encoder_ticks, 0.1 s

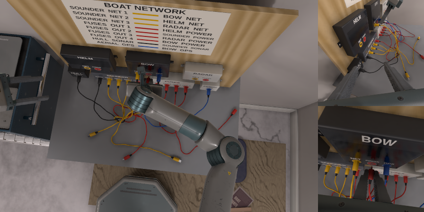R joints 70 17 -70 93 -137 93 66, 717 -31 219, 51 0 -86, 0 -100 0, 15. L joints 53 69 -53 90 -58 58 -58, 630 379 265, 37 -72 -58, -89 -45 0, 74. Torso joints 828. Base. Camera 394 -110 1271, 21 2 -98, 11 -99 0
2844,2239,1248,3106,492,3101,2802,15,2649,2833,1449,3073,1383,2709,1384,74,828,0,0,2048

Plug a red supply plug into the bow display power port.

2849,2230,1248,3071,492,3084,2784,0,2649,2833,1449,3073,1383,2709,1384,74,828,0,0,2048
